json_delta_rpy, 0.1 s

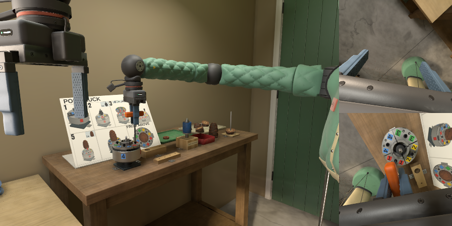R 839 33 181, 0 0 -100, 75 -66 0, 15. L 704 567 295, 0 0 -100, 0 -100 0, 110. Base. Camera 447 827 350, 30 -94 -16, -95 -30 -1

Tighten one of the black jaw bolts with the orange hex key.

{"right": {"rotation": {"roll": 0.0, "pitch": -0.1, "yaw": -3.7}, "grip": 0.00}}
